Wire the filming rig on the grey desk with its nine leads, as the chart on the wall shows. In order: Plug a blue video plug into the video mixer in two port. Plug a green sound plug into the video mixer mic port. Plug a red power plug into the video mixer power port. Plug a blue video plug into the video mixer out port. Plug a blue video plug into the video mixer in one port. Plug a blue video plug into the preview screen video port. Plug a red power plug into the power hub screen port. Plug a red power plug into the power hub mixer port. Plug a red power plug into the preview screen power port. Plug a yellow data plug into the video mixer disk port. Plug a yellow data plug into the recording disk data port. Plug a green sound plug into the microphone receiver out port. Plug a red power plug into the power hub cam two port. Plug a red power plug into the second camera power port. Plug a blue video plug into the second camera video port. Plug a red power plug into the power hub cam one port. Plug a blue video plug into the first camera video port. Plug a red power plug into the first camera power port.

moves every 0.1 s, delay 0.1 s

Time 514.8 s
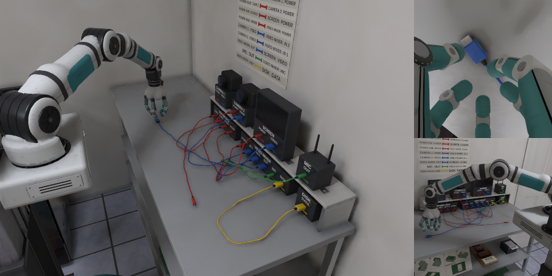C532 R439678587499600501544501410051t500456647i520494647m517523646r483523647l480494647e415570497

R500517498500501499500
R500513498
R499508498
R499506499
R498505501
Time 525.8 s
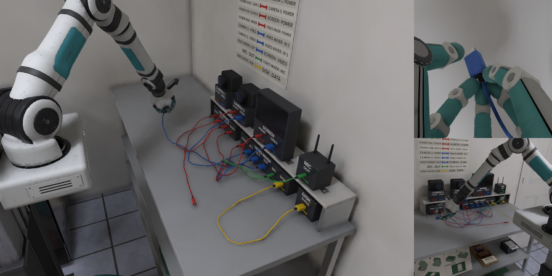C532 R455663570513582556484557420028t500455647i512497648m506509648r493509648l488497648e420533476

R517489489499516497500
R518489490500516496500
R518490491501516496500
R518491492502516496500
R518491493503516495500
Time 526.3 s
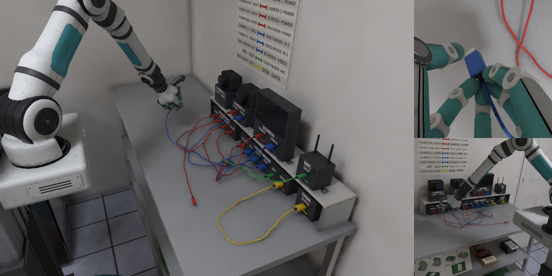C532 R466657566534581548463559428028t500455647i512497648m506509648r493509648l488497648e418530473

R518492494504516495500
R519493494504516495500
R519494495505515495500
R519495496506514494500
R519495498507514494500
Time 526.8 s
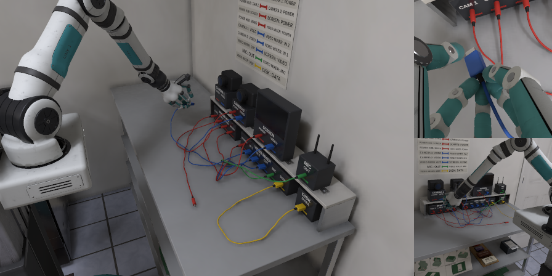C532 R478653563554574541449567446028t500455647i512497648m506509648r493509648l488497648e417531475

R519497499507514494500
R519499500508514493500
R521500502509514493500
R529503506507511495500
R536506509505507496500
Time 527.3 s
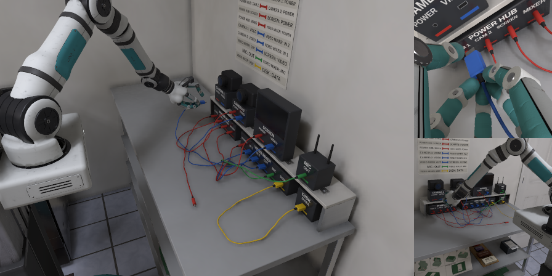C532 R490652564572561534446579471028t500455647i512497648m506509648r494509648l488497648e419538480

R531504508503503498500
R518500506
R507498502
R501499499
hold
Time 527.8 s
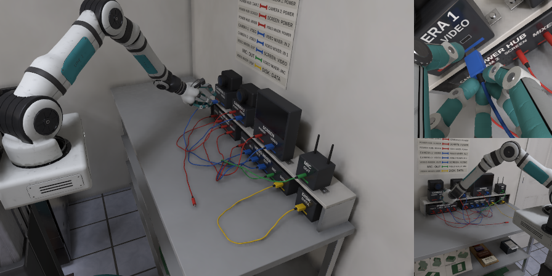C532 R503654569575557532447582479028t500455647i512497648m506509648r494509648l488497648e425546483

hold
R505499501502500498500
R510500503503500497500
R509500503
R505498501
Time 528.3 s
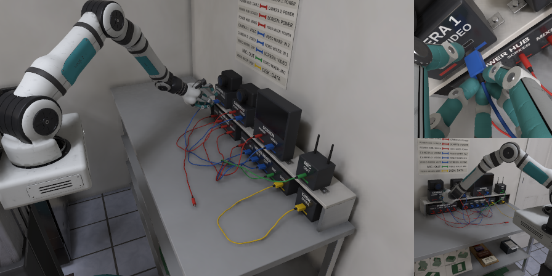C532 R505655570577555533449584480028t500455647i512497648m506509648r494509648l488497648e426548484

R504498500
R504499500
R504499500
R505498501
R506497501
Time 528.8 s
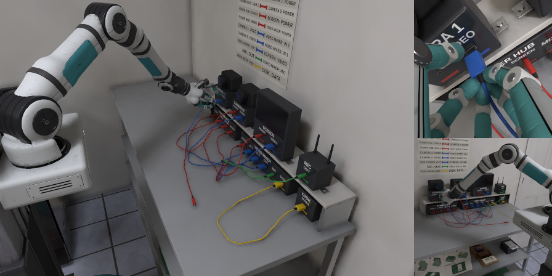C532 R508655571577555533449584480029t500455647i512498648m506509648r493509648l488497648e427549484

R507497501
R509497502
R510497502
R511497502i487499494l514500493
R511497502i487498494l514499493
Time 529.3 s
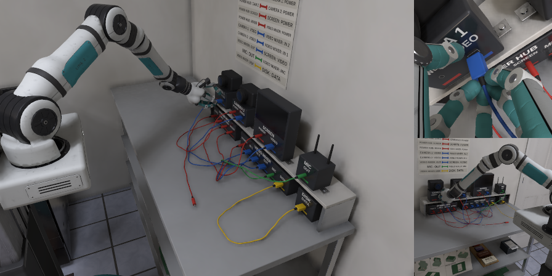C532 R509654572577555533449583480030t500456647i512501647m504511648r494511649l488500648e428550484

R504498500i486499493l514500493
R500500499l512500494
R497501498
R495500497
R496499497
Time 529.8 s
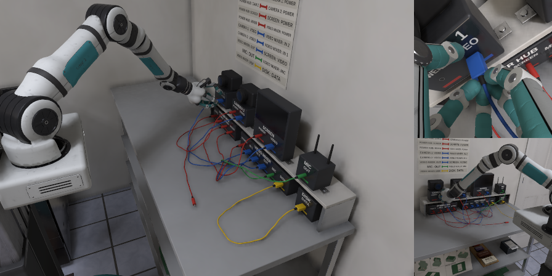C532 R510654572577555533449584481030t500455647i512499648m506510648r493511649l488499648e428550484

Rl512503493
Ri487504493
Rl512503493
Ri490503494m499498499r502498498l509502495
Ri497501498m500499500r501499500l503501499
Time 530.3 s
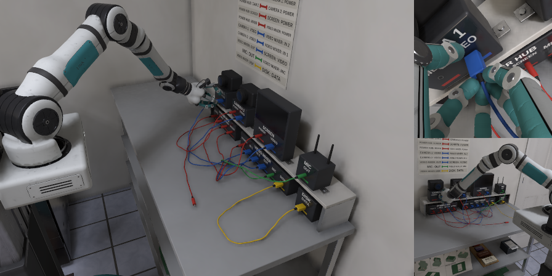C532 R509655571577555533449584481029t500455647i512497648m506509648r493510649l488497648e427549484

Ri500500499m500501500r500501500l499500500
Rt500501500m500500499r500499500
Rt500502500i501500500m500500499r500500499
Rt500503500i503499499m502502499r499501498l498499499
Rt500503500i505498499m504504499r498504498l496498498
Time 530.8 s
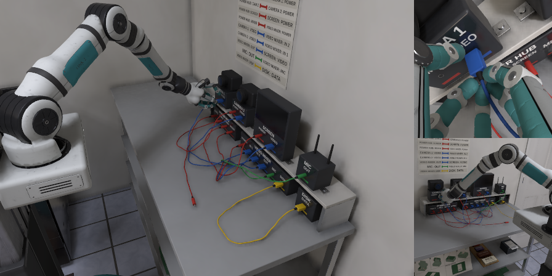C532 R508654571577555533449584481030t500457647i512497648m507510648r492510649l487497649e427549484

Ri509496499m506508499r495507498l491497498
Rt500498500i513495500m509511500r492511500l487495500
Rt500499500i512496500m508511500r492511500l488496500
Rl492497500
Rt500502500
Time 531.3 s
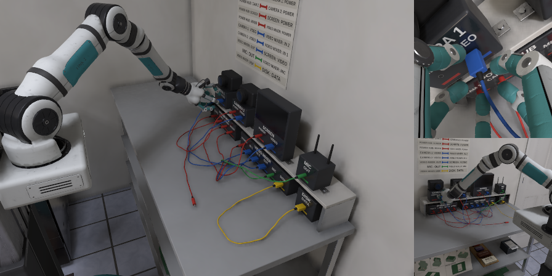C532 R509655571577555533449584481048t500458647i526492647m516522646r484522647l474492647e427549484

Rt500503500
Rt500503500
Rt500503500
Rt500503500
Rt500503500
Rt500503500
hold
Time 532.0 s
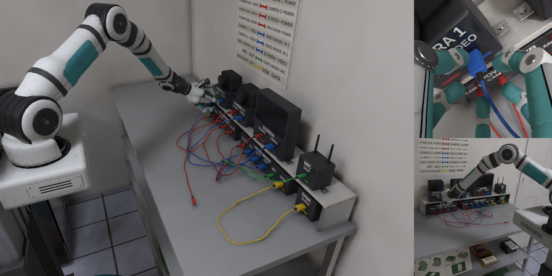C532 R509654571577555533449584481048t500464647i528491647m518525646r482524647l472491646e427549484

Rt500502500
Rt500503500
Rt500503500
Rt500503500
Rt500503500
Rt500502500
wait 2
R497496498t500497500i503499500m502502500r498503500l497499500
R494492497t500493500i507498500m504505500r496506500l494498500
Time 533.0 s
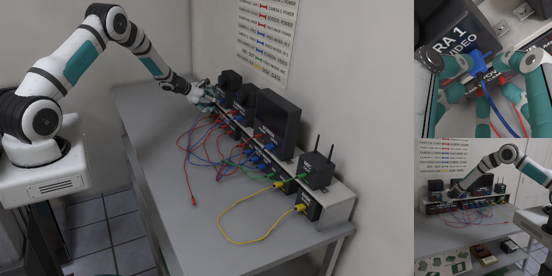C532 R509654571577555533449584481044t500470647i528491647m518525646r482524647l472491646e427549484

R490484495t500490500i509497500m506508500r494508500l491497500
R486477493t500489500i511496500m506509500r494509500l489496500
R479471491m505507500
R474470488499499499500r497504500
R476479487490490497500
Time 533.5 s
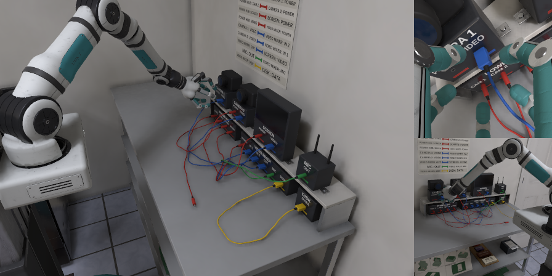C532 R502645569577554534449584481069t500457647i540487647m525534647r476534647l460487646e423540480

R481490486480481495500
R484497484476476493500
R485498481476475493500
R485499478476475493500
R485500475476476493500
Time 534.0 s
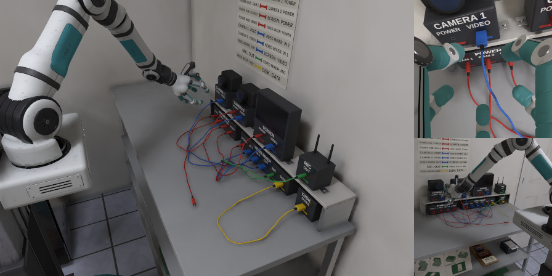C532 R492640560571558540472575440072t500456647i542486647m526536647r474536647l458486646e418528471

R486501473477476493500
R487502471477475493500
R488504467477475493500
R489505465477475493500
R490506463477474493500
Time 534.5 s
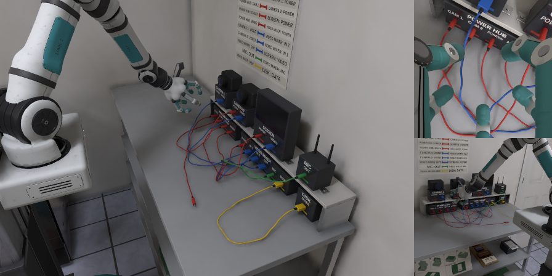C532 R484641545560567544519541411072t500456647i542486647m526536647r474536647l458486646e417520461

R491506461478474493500
R492507458478474493500
R493508456478474494500
R494509454478474495500
R495510453478473495500
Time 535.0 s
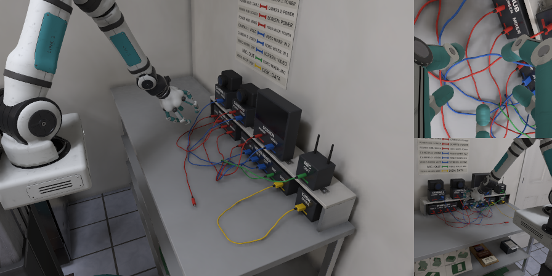C532 R480646524550577541566497425072t500456647i542486647m526536647r474536647l458486646e417514450

R496511452479473495500
R497511451480473496500
R498512450480472497500
R499513450480472498500
R500513451481472499500
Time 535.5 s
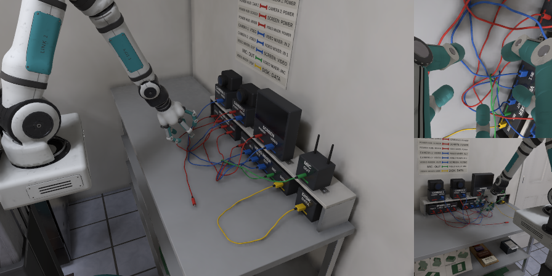C532 R479652497538587532592468476072t500456647i542486647m526536647r474536647l458486646e418510440

R501513452483472500500
R503514454484472500500
R504515456486472501500
R504515459487471502500
R505514461487469502500
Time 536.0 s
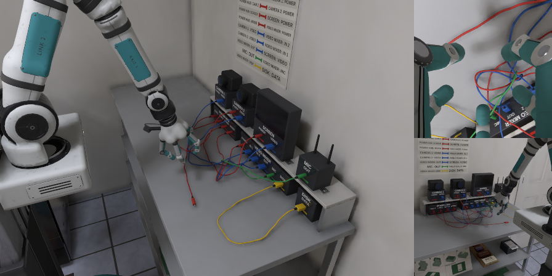C532 R480659473525595520588469537072t500456647i542486647m526536647r474536647l458486646e423510434

R505514465487467502500
R506514470488467502500
R506514475490467503500
R506512479491467504500
R506512484491466504500
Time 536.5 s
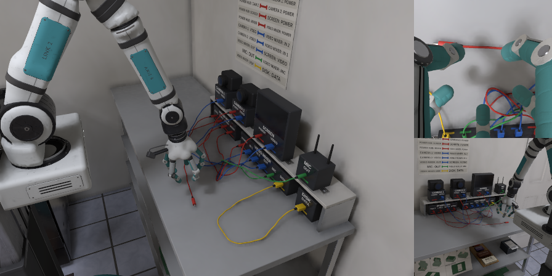C532 R484667456512599510548485586072t500456647i542486647m526536647r474536647l458486646e433514431

R506512489492466504500
R505511494493466504500
R505511498494466504500
R503511500496477503500
R501512500498491501500
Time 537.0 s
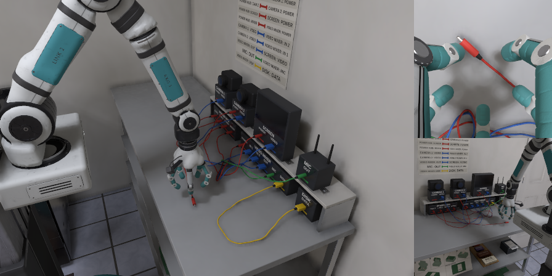C532 R487674450501600500485500599072t500456647i542486647m526536647r474536647l458486646e443521434

R499508499
R499503499
hold
hold
Ri497501500m498497500r502497500l503501500
Ri492503503m494491501r506491501l508503503
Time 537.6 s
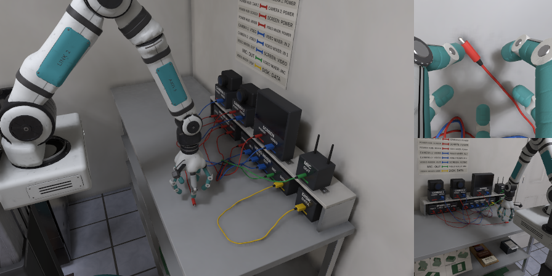C532 R487678451500600498477502597072t500456647i542486647m526536647r474536647l458486646e446523435

Ri492503503m494491501r506491501
Ri492503502m493491500r507490500l508503502
Ri490503501m495494499r505494499l509503501
Ri489504499m497496499l510503500
Ri488504498l512504498
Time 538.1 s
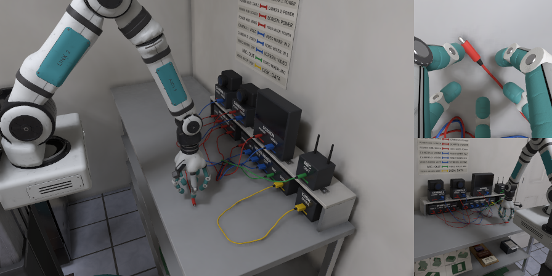C532 R487678451500600498477502597054t500456647i532490650m518525647r482525647l468490650e446523435

Ri487504497l513504497
hold
Rl506502498
Rl503501499
hold
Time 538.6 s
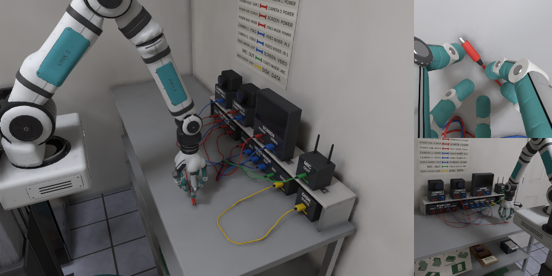C532 R487678451500600498477502597052t500456647i516495647m517523647r483524647l483495647e446523435

R500500499
R500506499
R501514499
R502517498500500499500
R501516498
R500512499
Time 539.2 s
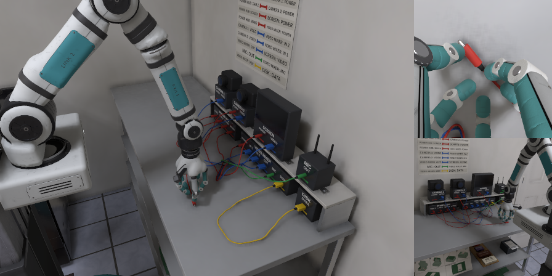C532 R488683450501600498477502597052t500456647i515495647m517523647r483524647l485495646e449527437

R499509499
R500506498
R500505498
hold
R499501499
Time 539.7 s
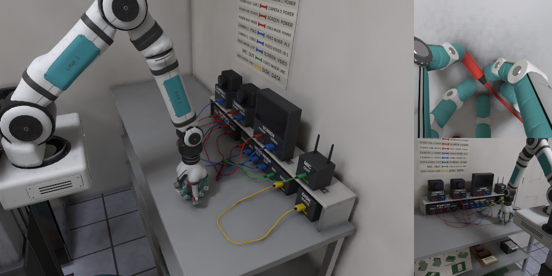C532 R489688450501600498477502597052t500456647i515495647m517523647r483524647l485495646e453531438

hold
hold
hold
R499500499502500501500
hold
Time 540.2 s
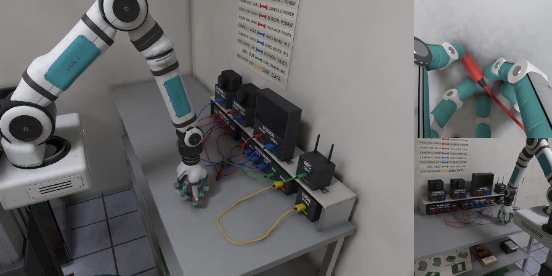C532 R489688450501600498477503597052t500456647i515495647m517523647r483524647l485495646e453531438

R499500499502500500500
hold
hold
Rm495493501r505492500
Rr505493501
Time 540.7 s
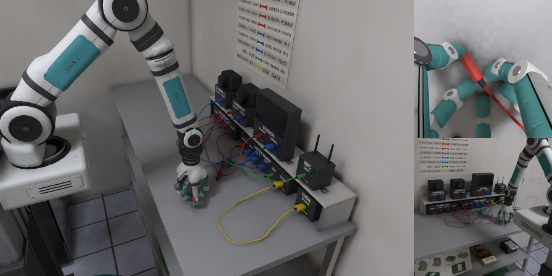C532 R489688450501600500477501597053t500455647i515495647m517523647r483524647l485495646e453531437

Rm495493501r505493501
Rm495493500r505493500
Rm495493500r505493500
Rm495493499r505493499
Rm495493498r505493498
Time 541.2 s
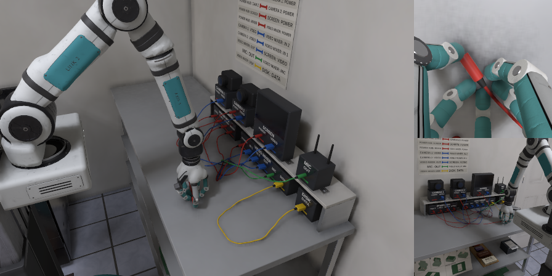C532 R489688450501600500477501597036t500455647i515495647m510514648r490513648l485495646e453531437

hold
hold
Rr502498499
R499500499498500500500
R498500500494501499500
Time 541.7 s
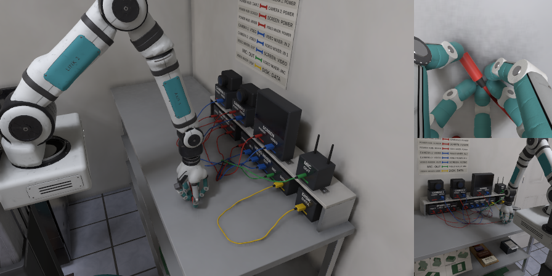C532 R489688450501600500477501597029t500455647i515495647m507508647r493508647l485495646e453531437

R498500501492501498500
R499499501491500497500
R499498501489500497500
R498498501485500497500
R499499502483500496500
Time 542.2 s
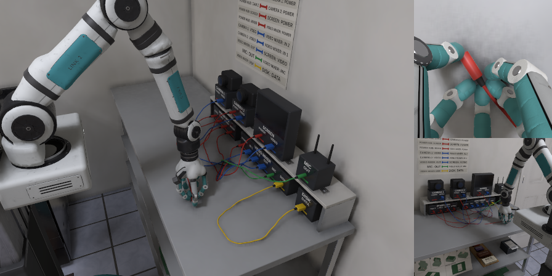C532 R488688450505599484478517596027t500456647i515495647m507508647r493508647l485495646e451532443

R499499503482500495500
R499499503482500495500
R498499502482500495500
R499499502483500495500
R499500502483500495500
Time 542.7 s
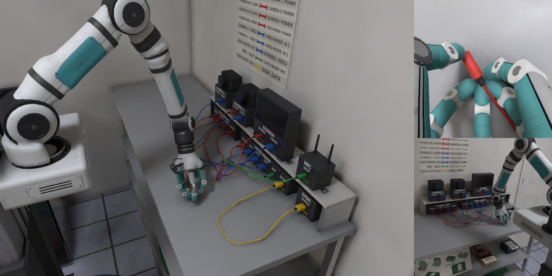C532 R488688451514587453481549585027t500456647i515495647m507508647r493507647l485495646e449538458

R499500501486500497500
R499499500493500498500
hold
hold
hold
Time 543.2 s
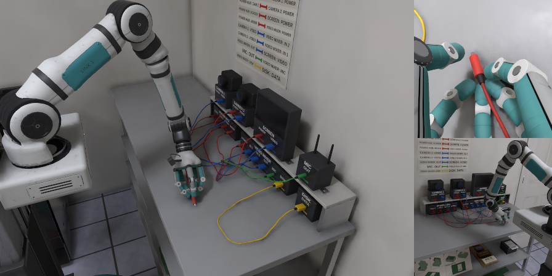C532 R488687452519575437485566574026t500456647i515495647m506507647r494507647l485495646e448545465

hold
hold
hold
hold
Ri492503499l508503499
Ri491503498l509503499
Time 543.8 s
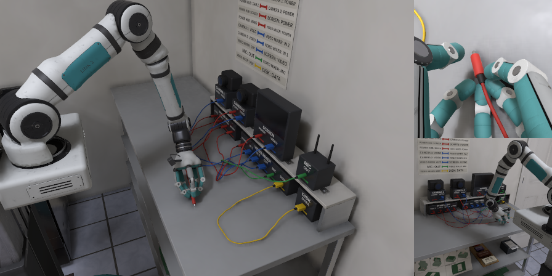C532 R488687452519575437485566574026t500456647i515495647m506507647r494507647l485495646e448545465

Ri490504497l510503498
Rl508503497
hold
Rl507503496
Ri491503495l511505493
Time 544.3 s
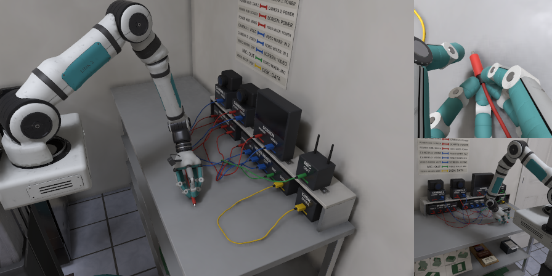C532 R488687452519575437485566574028t500456647i510496647m506509647r494509647l490496647e448545465

Ri486505491l515507490
Ri483506489l516508489
Rl516508489
Ri483505489
Rl516506489
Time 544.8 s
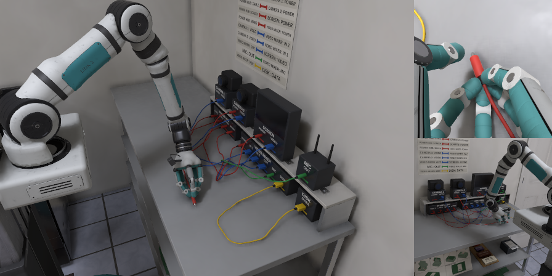C532 R488687452519575437485566574030t500456647i509498647m506510648r493510648l492498646e448545465

hold
R499498499
R499496499
R499493500499499500500
R499489501499497500500
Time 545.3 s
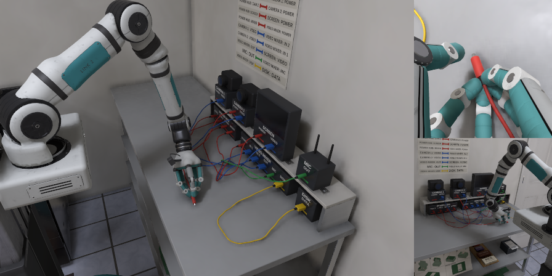C532 R488687452519575437485566574030t500456647i509498647m506510648r493511648l492498646e448545465

R498483503499494500500
R496477504499490500500
R495474508500487500500
R495475509500487500500
R497484505500492500500
